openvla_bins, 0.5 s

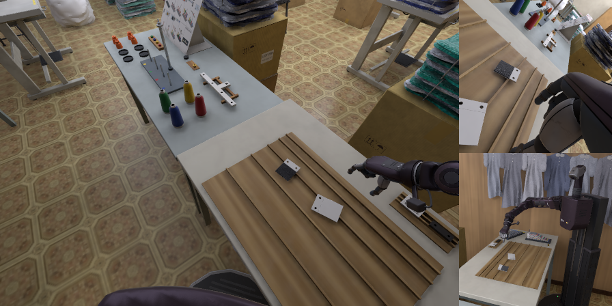R 364 78 573, -2 54 84, -55 -71 44, 42, tips 13 2 105, 13 77 106, 5 36 62, -9 34 56, -18 33 50. Base. Head 15 54. Camera 1437, 0 -58 -81

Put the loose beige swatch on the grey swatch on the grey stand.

121 141 129 133 140 198 143 128 126 128 128 130 128 128 128 128 128 128 128 128 128 128 128 128 128 128 128
